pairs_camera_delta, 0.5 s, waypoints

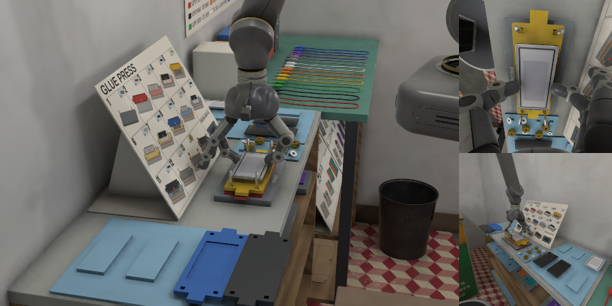R 49 16 1395, 2 92 39, -97 -7 22, 52, tips 0 -39 163, 30 100 174, 0 36 164, -30 100 173. Base. Camera 616, -1 -92 -39

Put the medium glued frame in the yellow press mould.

position x=+1 y=+4 z=+3 rotation rx=-0.5 ry=-0.5 rz=-0.1 grip=-16 thumb thumb_x=+0 thumb_y=+3 thumb_z=-1 index index_x=+0 index_y=+0 index_z=+0 middle middle_x=+0 middle_y=-5 middle_z=-1 ring ring_x=+0 ring_y=+0 ring_z=+0 | base forward=+0 left=+0 turn_left=+0.0
